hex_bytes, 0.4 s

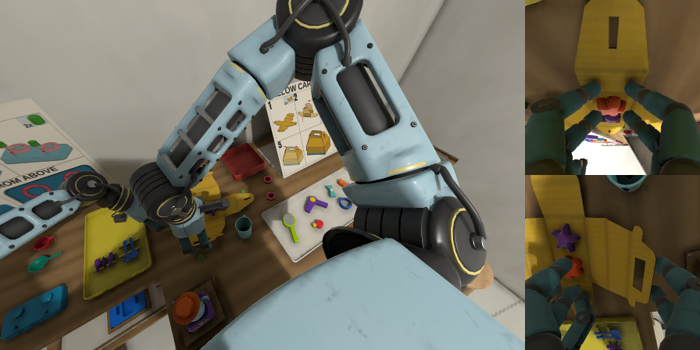R -162 443 193, -4 99 16, 27 17 -95, 84, tips 18 -50 131, 19 50 131, -19 50 131, -19 -49 131. L -262 498 262, 54 82 17, -30 0 95, 24, tips 19 20 131, 19 -20 131, -19 -20 131, -19 20 131. Base. Head -38 50. Camera 525, 0 77 64, 100 0 0

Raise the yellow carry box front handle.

7F844B6F88C58017F831E8008008008007F08028007E6802800800800800800800800800800BC9800800800800800800800800800800800800800800800800800
